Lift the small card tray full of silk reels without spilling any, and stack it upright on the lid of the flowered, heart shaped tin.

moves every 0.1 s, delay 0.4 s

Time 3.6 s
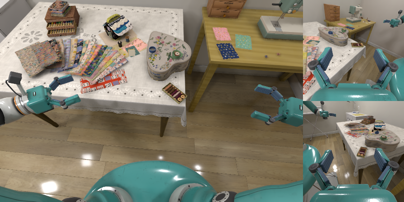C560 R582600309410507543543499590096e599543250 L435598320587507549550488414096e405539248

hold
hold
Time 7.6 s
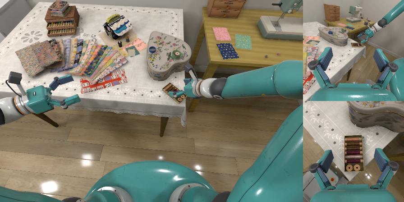C560 R530642351451570552573500569090e575545280 L435598320587507549550488414096e405539248

R500510500
R500506500
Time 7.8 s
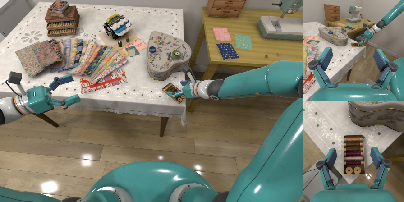C560 R528647352451570552573500569081e575548284 L435598320587507549550488414096e405539248

hold
hold
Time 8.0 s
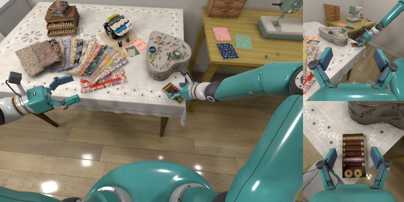C560 R528651353451570552573500569081e575550286 L435598320587507549550488414096e405539248

R500499499500500500475
hold
